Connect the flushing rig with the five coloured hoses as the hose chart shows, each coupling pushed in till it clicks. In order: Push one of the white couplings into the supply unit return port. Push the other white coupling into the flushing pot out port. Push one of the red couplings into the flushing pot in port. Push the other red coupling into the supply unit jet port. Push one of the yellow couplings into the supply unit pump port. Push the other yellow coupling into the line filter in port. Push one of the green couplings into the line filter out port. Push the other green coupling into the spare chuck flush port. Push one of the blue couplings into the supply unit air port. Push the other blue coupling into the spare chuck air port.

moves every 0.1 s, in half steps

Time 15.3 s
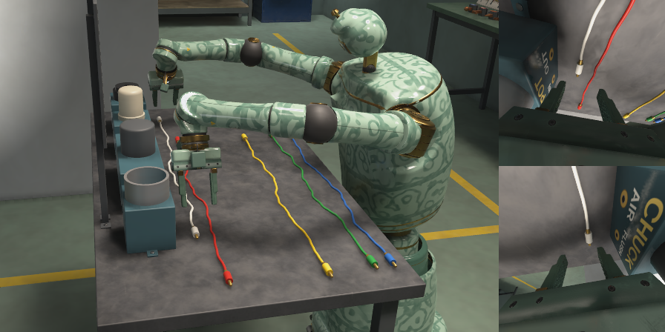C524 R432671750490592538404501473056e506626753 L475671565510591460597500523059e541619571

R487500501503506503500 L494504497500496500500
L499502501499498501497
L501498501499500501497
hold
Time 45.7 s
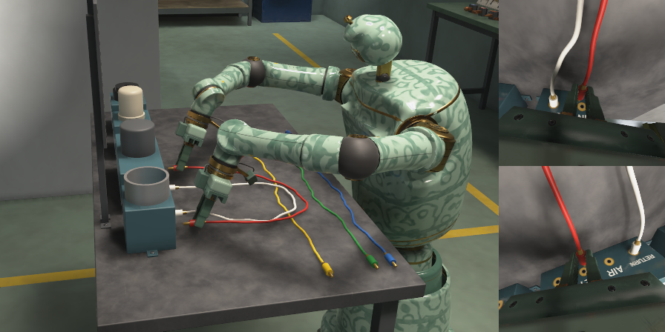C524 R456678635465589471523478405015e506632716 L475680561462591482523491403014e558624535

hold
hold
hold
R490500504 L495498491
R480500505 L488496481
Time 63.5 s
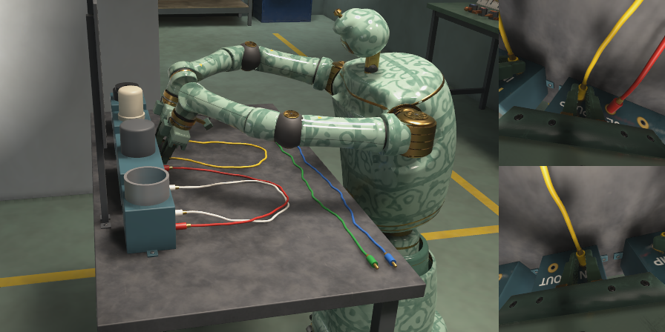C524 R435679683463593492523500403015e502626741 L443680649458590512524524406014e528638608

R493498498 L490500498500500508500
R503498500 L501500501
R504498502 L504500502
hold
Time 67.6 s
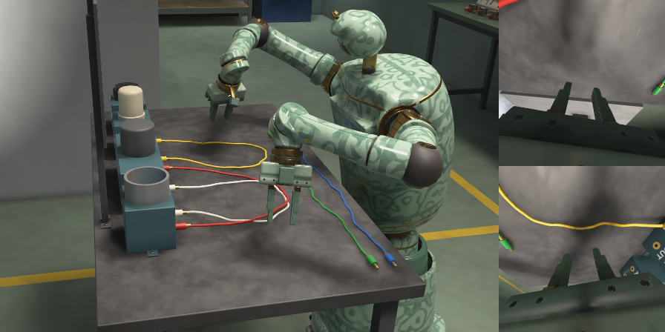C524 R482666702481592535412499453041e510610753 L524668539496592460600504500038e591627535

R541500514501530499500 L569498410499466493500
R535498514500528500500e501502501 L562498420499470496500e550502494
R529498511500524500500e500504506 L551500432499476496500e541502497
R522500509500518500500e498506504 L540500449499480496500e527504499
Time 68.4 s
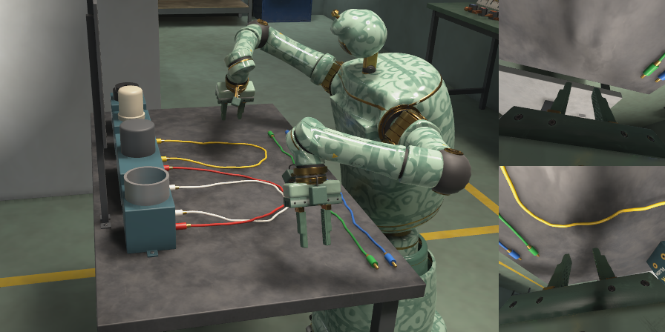C524 R491666705489591539403500475041e511611755 L539668520510591461597500525038e605629533

L500500500
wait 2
R500500500
hold
R500500500
R500500500
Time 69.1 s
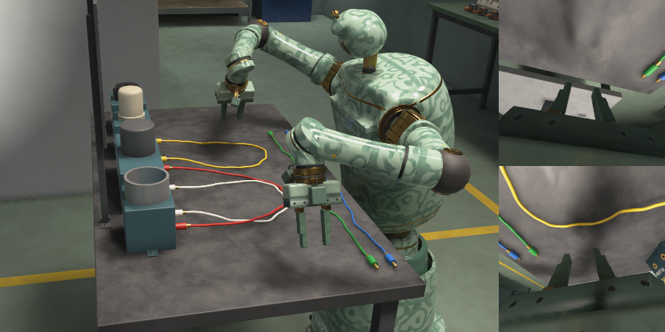C524 R490666705489591539403500475041e510611754 L539668520510591460597500525038e604629533

hold
hold
B496499500
B485496500
B471493500
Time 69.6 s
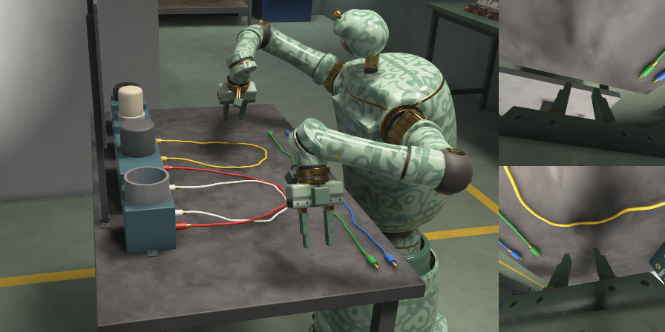C524 R494667707490591539403500475041e513611756 L543669521511591461597500525038e607629534

B459491500
B450489500
B446488500
B448488500
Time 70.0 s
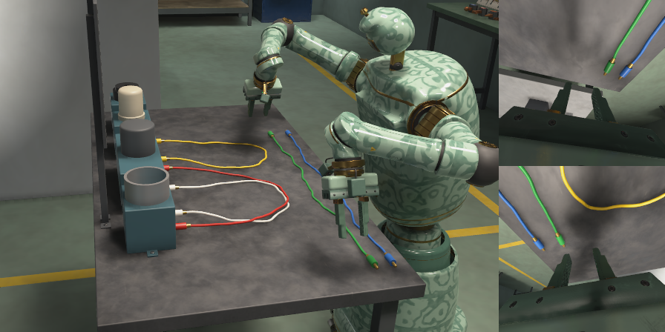C524 R514666717489591539403500475041e532611765 L563668532510591460597500525038e626629543

B456490500
B468493500
B482496500
hold
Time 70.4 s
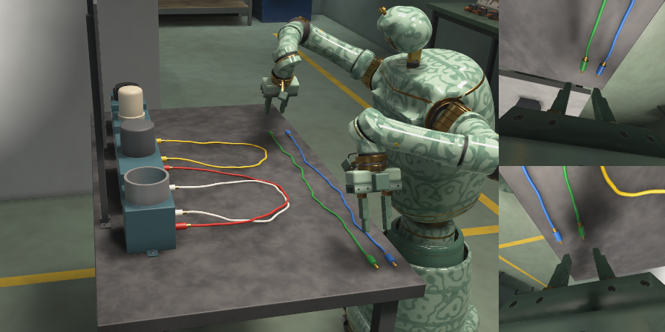C524 R525666722489592539403499474041e545611771 L574668537510591460597500525038e639629550

hold
hold
hold
hold
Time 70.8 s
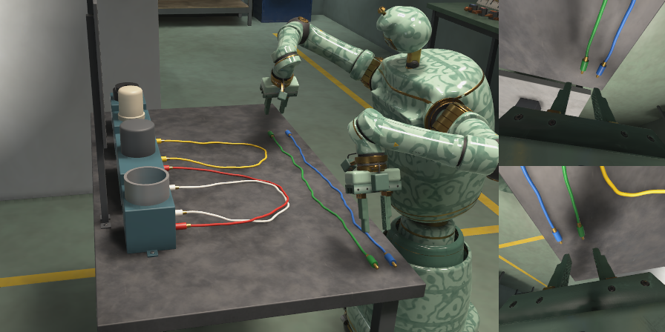C524 R525666722489591539403500475041e545611772 L574668537510591460597500525038e639629550

hold
hold
hold
R501502501 L501502501
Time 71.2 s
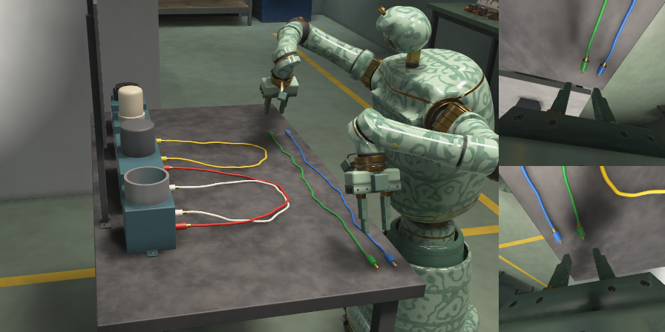C524 R525666722489591539403500475041e545611771 L574668537510591460597500525038e639629550

R500516503 L501516501
R499534501 L501532501
R497556503 L500552500
R496570504 L500566500
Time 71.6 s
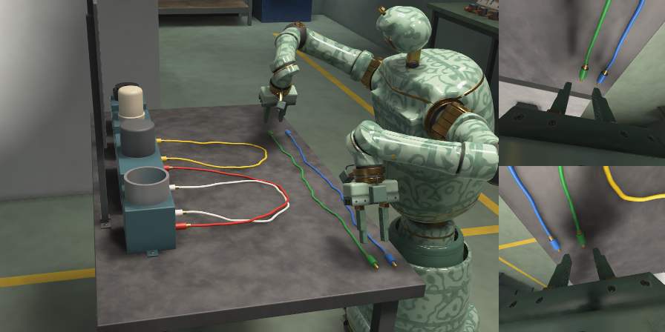C524 R524676723490591539403500475041e543615772 L574677537510591460597500525038e639631549

R498564504 L501560501
R501546501500500500500 L501544501
R503532500 L501530501
R500524500 L501524501
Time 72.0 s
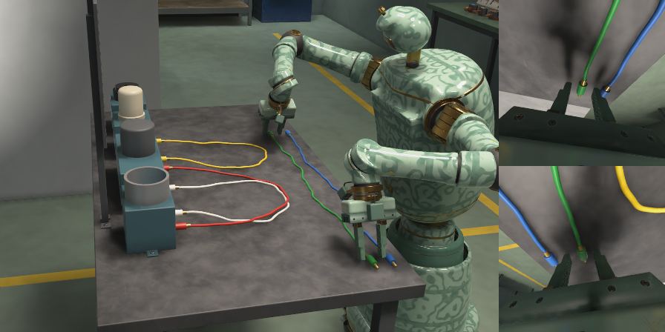C524 R524686723490591540403500475041e541622771 L574686537510591460597500525038e639634549

R500518500 L501516501
R501510501 L501510501
R501504501
hold
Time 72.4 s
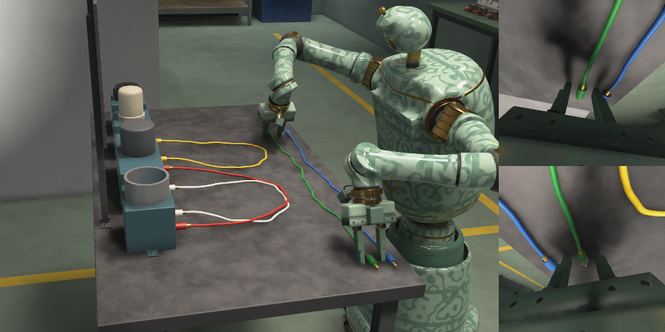C524 R524687723489591539403500475040e541623771 L574688537510591460597500525038e639635549

hold
R501502501500500500460 L503504500501498499462
hold
L499504499
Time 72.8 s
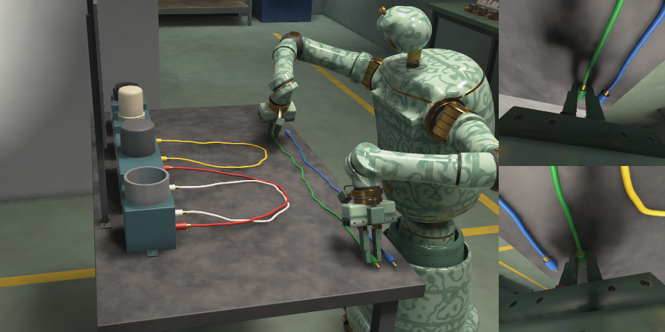C524 R524687723489591539403500475015e541623771 L574688537511591461597500526015e639635549

hold
hold
hold
R489480497 L489482497500502500500
R479456492500498500500 L479458495500504503500
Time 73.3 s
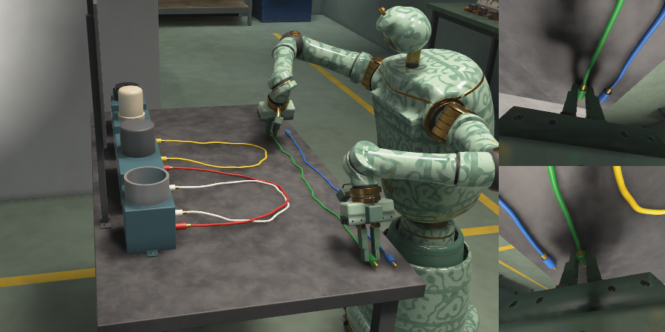C524 R522685723490591539403500475015e541623771 L572686537510591461597500525015e639634549

R471428489500494500500 L470430495500508503500
R468410489501490499500 L468412495499512501500
R471402492501486499500 L467404501499514501500
R479402495500480500500e521444493 L470404509500518503500
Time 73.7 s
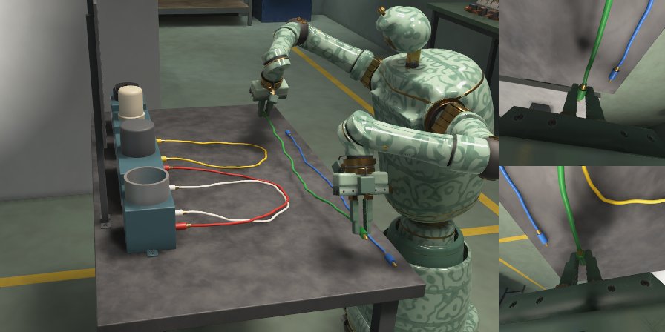C524 R516665720487591538406501466015e544610768 L565667536505592460599502516015e634628550

R489408503500478500500 L472410532498522504500
R493418510501474499500 L473416556498526504500
R493432513501472499500 L473428570498528504500
R491438511501474499500 L471438577500528503500
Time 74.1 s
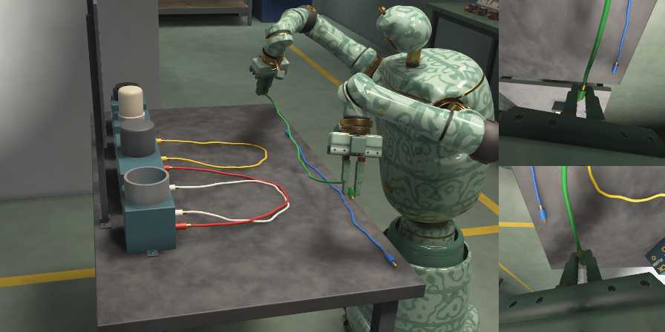C524 R514648722480591535415502448015e550600770 L559650549494591459600505496015e630620552

R491442511501474499500 L467444581501528504500
R490446510501472499500 L461446584501528504500
R486450508501472499500 L460450585501528504500
R483452508501474499500 L458454587501528504500
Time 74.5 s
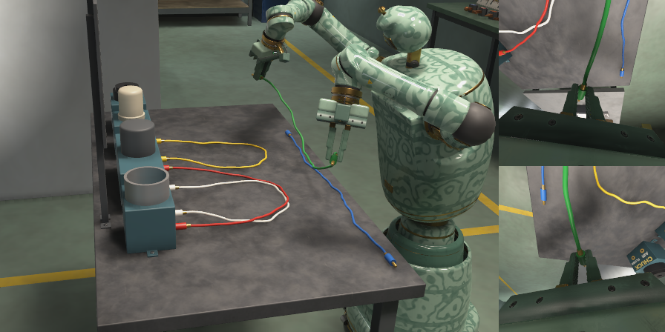C524 R512638724475591532426503433015e555594772 L551640565484591461597507477015e622612556

R481458507501476499500 L457458585503526503500
R479462504500476500500 L455462587503524503500
R477466502501476501500 L452466589503524506500
R477470502501478501500 L452472589503524506500
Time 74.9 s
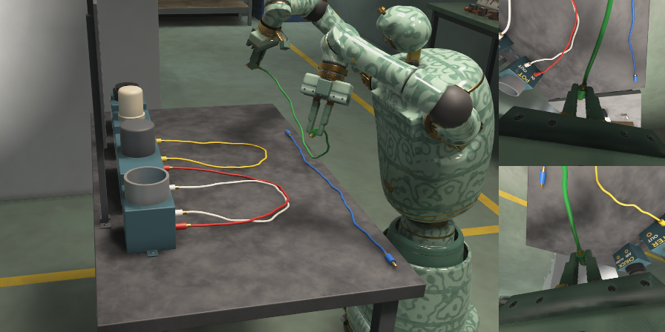C524 R506629725469591527441504419015e558591772 L540630586474591467590511458015e611605564

R480478502500482500500 L457478579503520503500
R483486502501484499500 L463484568503516503500
R486490502501488499500 L470490550503514503500
R489492500500492500500 L481494535501510501500
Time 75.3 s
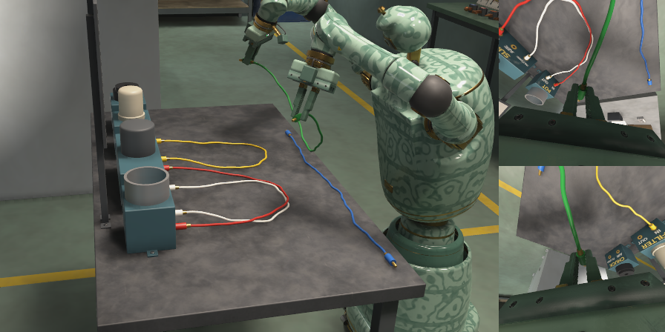C524 R503626725467591524450505414015e558590772 L533627599469591471585512448015e602601571

L491498517
hold
hold
L503498500
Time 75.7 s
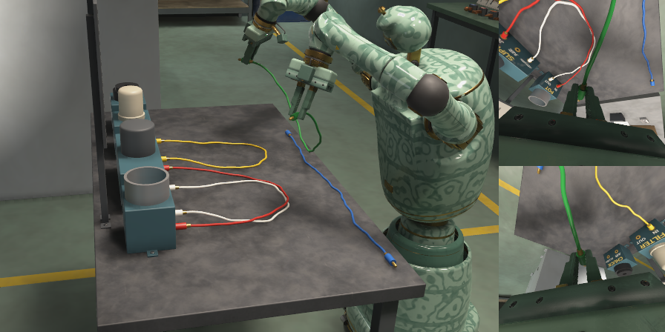C524 R502626725466591524451505413015e558590772 L532627601468591472584513447015e601601572

hold
hold
hold
L501498501
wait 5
B501498500
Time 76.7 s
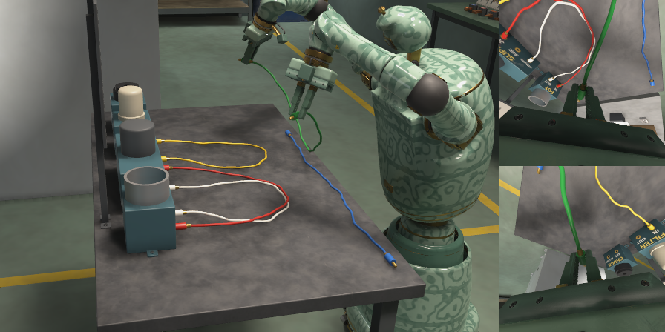C524 R502626725467591524451505413015e558590772 L532627601468591472584513447015e601601572

B504495500
B507492500
B509489500
B511487500
